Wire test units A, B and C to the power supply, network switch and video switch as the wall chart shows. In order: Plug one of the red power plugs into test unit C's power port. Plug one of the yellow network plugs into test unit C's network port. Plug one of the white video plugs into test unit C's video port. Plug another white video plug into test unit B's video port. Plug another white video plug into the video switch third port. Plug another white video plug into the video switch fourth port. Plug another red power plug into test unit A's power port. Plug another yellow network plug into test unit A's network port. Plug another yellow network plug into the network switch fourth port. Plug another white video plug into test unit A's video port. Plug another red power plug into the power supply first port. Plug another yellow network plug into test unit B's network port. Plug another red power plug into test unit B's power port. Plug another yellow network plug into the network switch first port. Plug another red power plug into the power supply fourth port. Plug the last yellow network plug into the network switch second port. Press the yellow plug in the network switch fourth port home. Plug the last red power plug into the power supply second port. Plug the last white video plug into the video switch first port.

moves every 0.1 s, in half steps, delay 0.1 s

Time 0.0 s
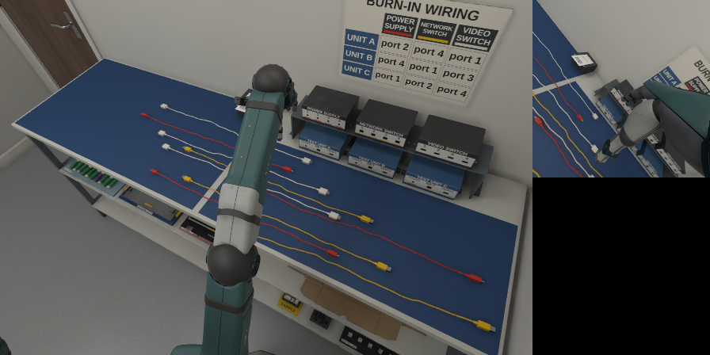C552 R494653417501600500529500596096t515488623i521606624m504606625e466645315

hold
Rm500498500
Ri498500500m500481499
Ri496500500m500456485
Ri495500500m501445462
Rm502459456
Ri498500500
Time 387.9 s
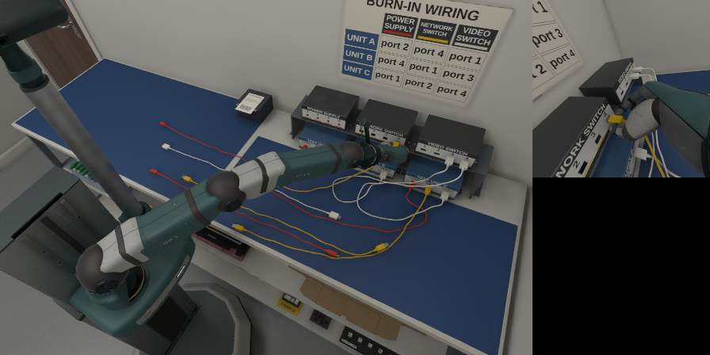C552 R579699430532552579589513456007t515532624i518564625m506545563e457655362

R493500481507508508500t500498500i499499500m500499503
R492502479506506507500i499499500
R493500481505504504500
R496500489i499500500m500500503
Rt500499500i498501500m500500505
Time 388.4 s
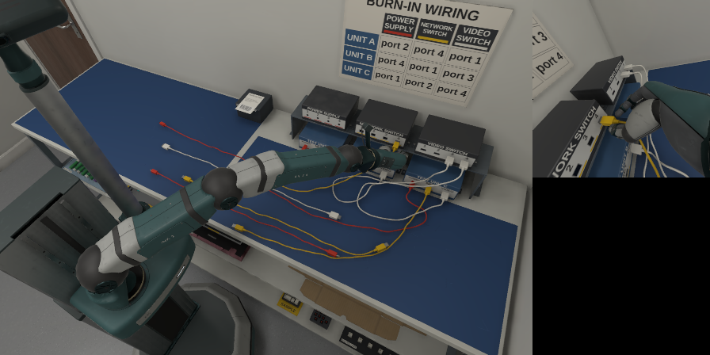C552 R577700425534549580586519452008t515530624i518563625m506544566e456649361

R500500500500500500500i498502500m500500506
R500500500m500500502
Rt500503501i499497501m500500504
R497502501
R497504501t500504500i500495500
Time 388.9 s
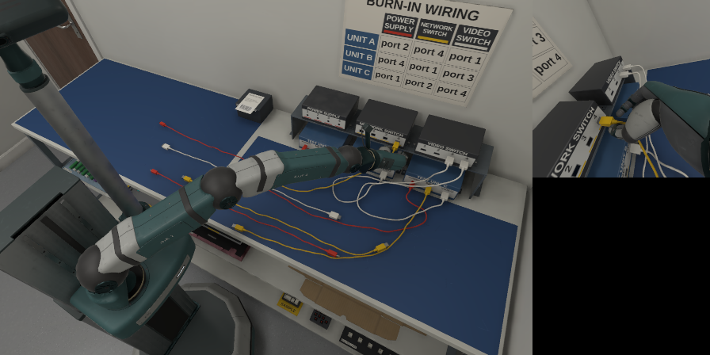C552 R577700425534549580586519452009t515530624i516564626m507544572e456649361

Rt500505500i501492500
Rt500505500
R497500501t500504500i501493499
R496498505t500505500i501494499
R497498507500498500500t500503499i501494498
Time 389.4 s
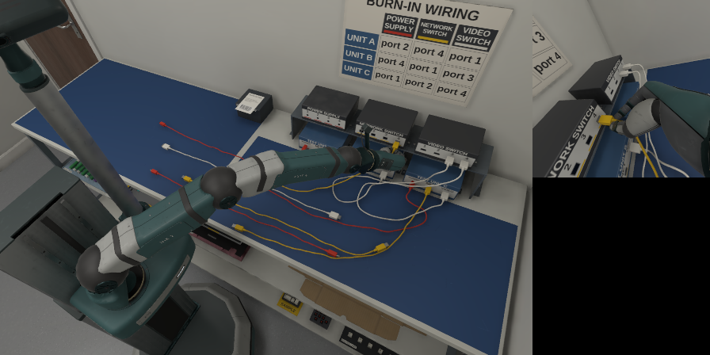C552 R577700425534549580586520452000t515536625i516555626m507544574e455648361

R500498511t501510497i502487496m500500498
R500498515t502518493i504479492m500500497
R501498518500498500500t502521492i504477490m500500497
R502500521m500500497
R502500525m500500497
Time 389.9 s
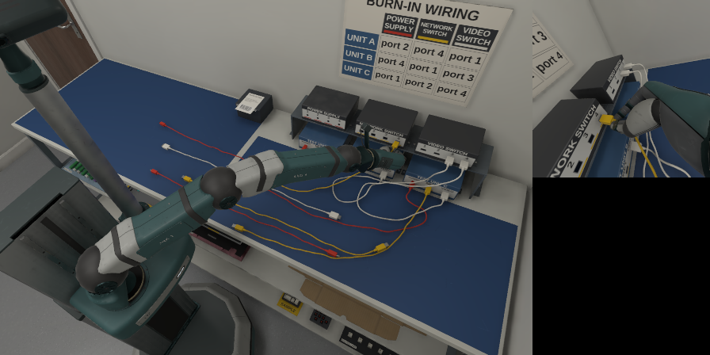C552 R577700426533550580586520453000t515537624i516553626m507544572e456649361

R502500525m500500497
R503498523501498498500m500500497
R503498521
R503498521m500500497
hold
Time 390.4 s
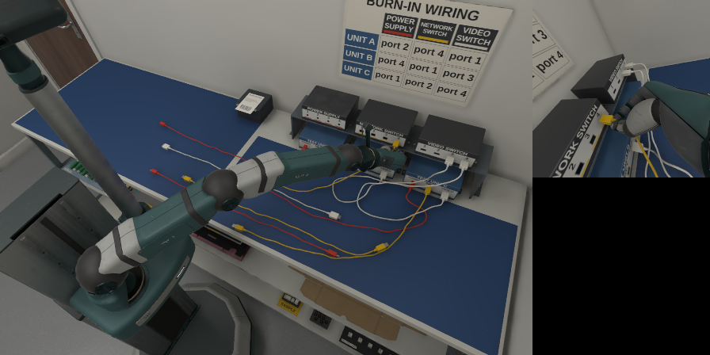C552 R578700427533549581586520453000t515538624i517554626m507544567e456652362

Rm500500497
hold
hold
R499500513t502517494i503480492m500501500
R497500503500500500500t502507497i501492496m500500504
R497500503t501496500i499505499m500498507
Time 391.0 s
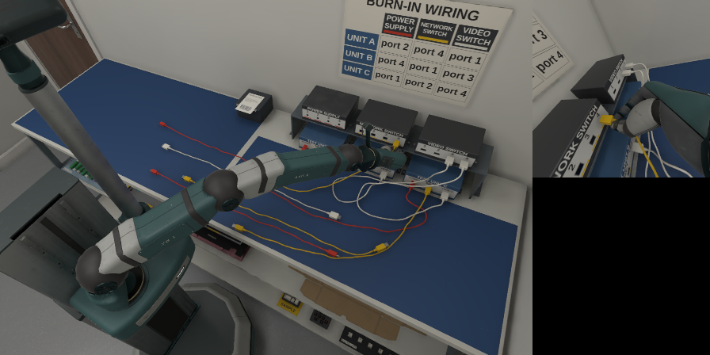C552 R578700427533550580586520453000t515538624i517554626m507544564e456651361

R497498501t500492500i498510499m500498508
R496496498t500491500i499509499m500499504
R498492495500500500500t500494500i499508499m500500502
R495478487500502500500t500498500i500502500m500501502
R488460477
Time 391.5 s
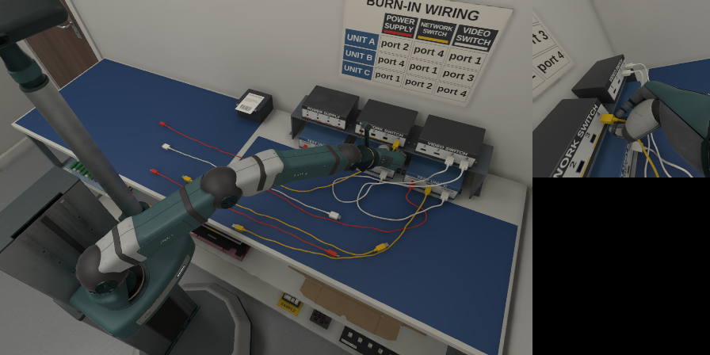C552 R577699426533550580586520452009t515530624i515565625m507542572e455647361

R478448466500502500500i500498501
R472444456500504500500
R474454462
R480466471500502500500
R489482486
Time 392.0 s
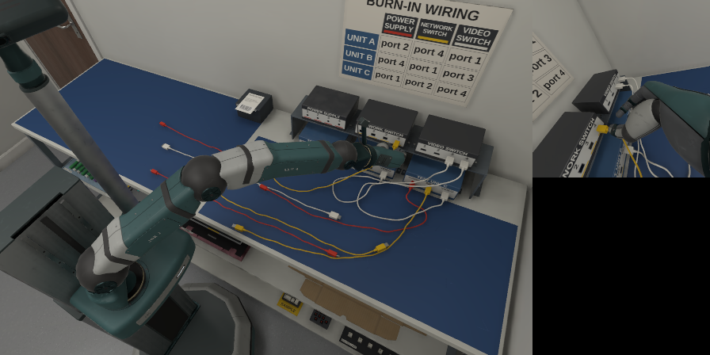C552 R572687417536549579584520450009t515530624i515563626m507543574e449632356

R497494497499500502500
hold
hold
R469504510490492498500t500494500i500506500
R435510521479482497500t500492500i500509500
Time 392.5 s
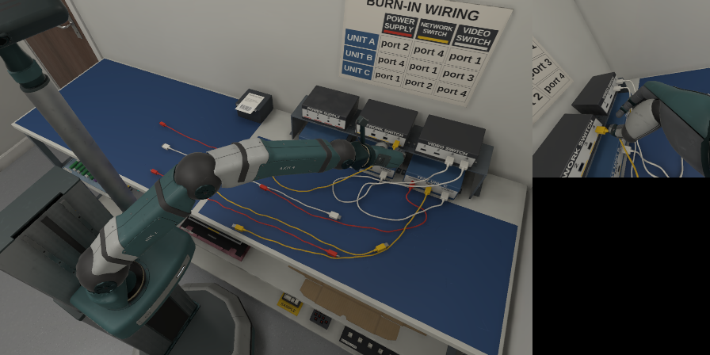C552 R570685415535550579584519450009t515530624i515563626m507543574e447628355

R406514532470474498500
R390520538467466496500
R383524539463462494500
R380524542462460496500
R376524540462458496500
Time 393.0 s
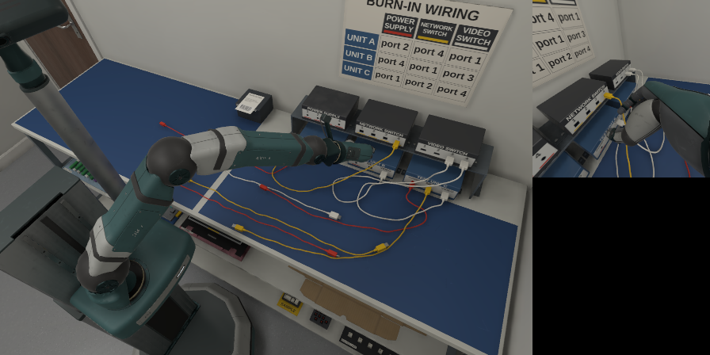C552 R545690423519569570595505470021t515522624i515572626m507543574e436616356

R375526538463456494500
R373526532464454492500
R372526530464452492500
R370526525464452492500
R369528517465450491500
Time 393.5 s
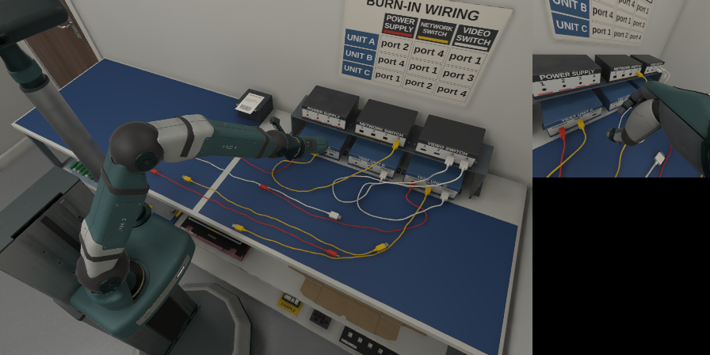C552 R511698430501589546599494511021t515522624i515572626m507543574e422606357

R370528511466448489500
R369528508466446489500
R370530507467446490500
R375528505469446490500
R395524503476454491500
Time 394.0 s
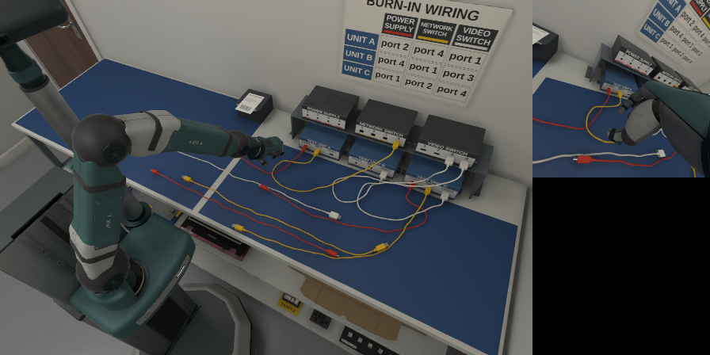C552 R476706430497599514581494558021t515522624i515572626m507543574e409600355

R420518503483464494500
R454510503490480498500
R483502503
hold
hold
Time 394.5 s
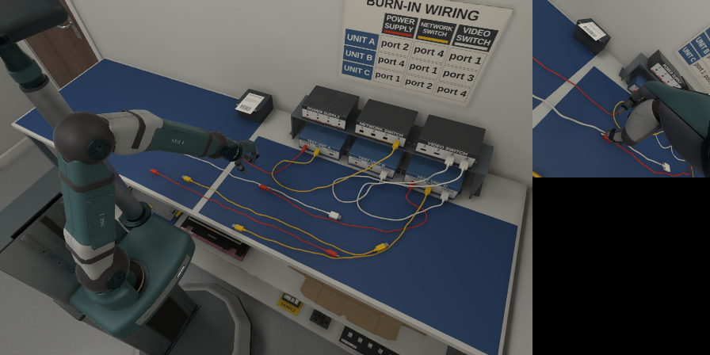C552 R460710430500600500563500578021t515522624i515572626m507543574e404598355

hold
hold
R499500502 B502500499
B509500499
B519500500
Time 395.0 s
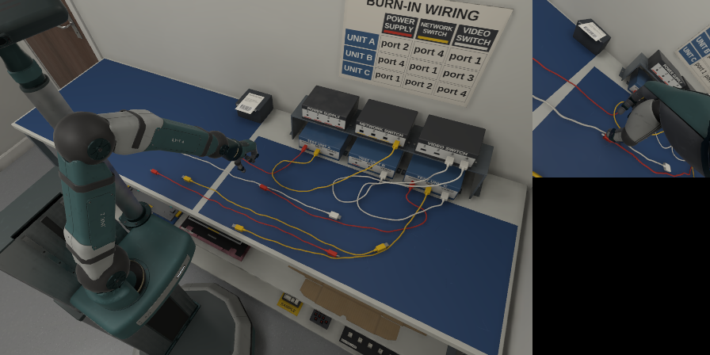C552 R460710430500600500563500578021t515522624i515572626m507543574e405598354

B529500501
B538500500
B546500500
B553500501
B559500501
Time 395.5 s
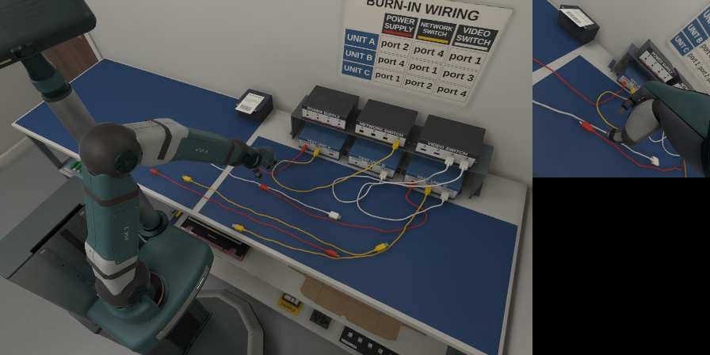C552 R480710418500600500563500578021t515522624i515572626m507543574e424598343

B563500501
B566500501
B568500501
B568500500
B566500500
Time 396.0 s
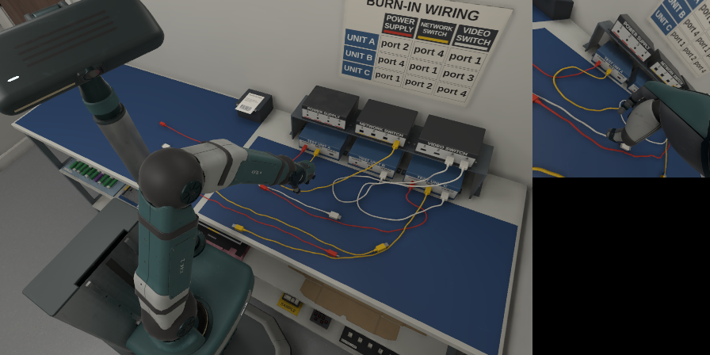C552 R508710402500600500562500578021t515522624i515572626m507543574e449598328

B562500501
B557500501
B551500501
B543500500
B535500500
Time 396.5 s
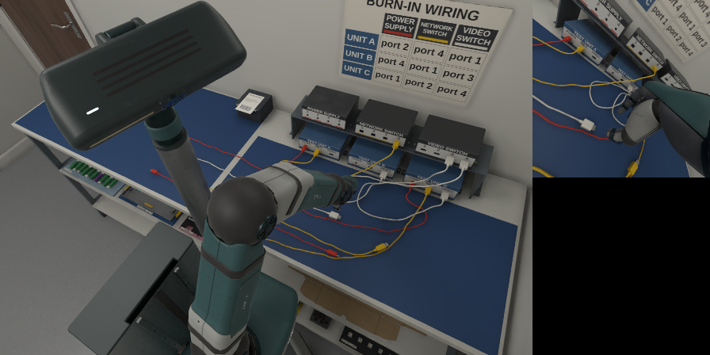C552 R535710386500600500562500578021t515522624i515572626m507543574e477598312

B526500500
B517500500
hold
hold
hold
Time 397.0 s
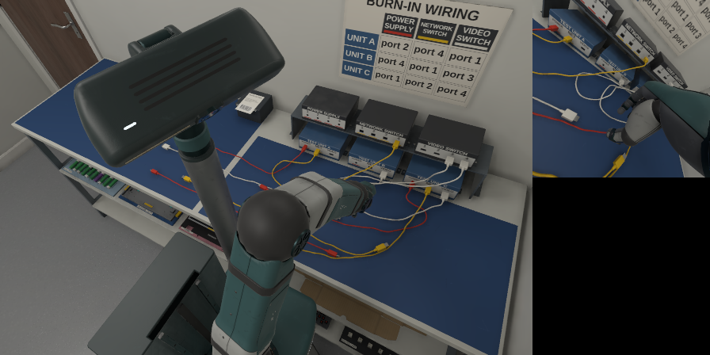C552 R544710381500600500562500578021t515522624i515572626m507543574e488598306

hold
hold
R482522511500494500500
R464542521498490499500
R461548524498488499500
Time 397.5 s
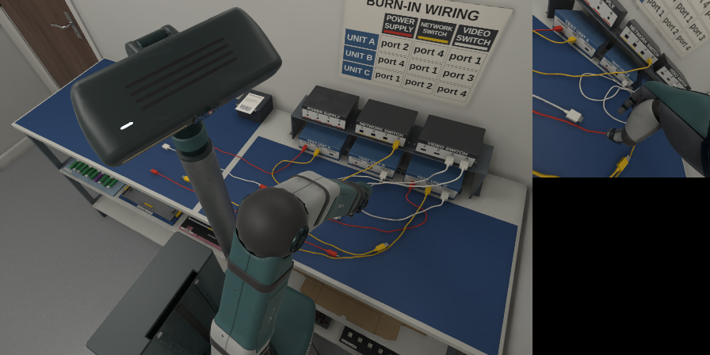C552 R541714383500600500560500580021t515522624i515572626m507543574e488598307

R464542521501490498500
R476526513501494498500
R491508505500498500500
hold
hold
R483522514500496500500
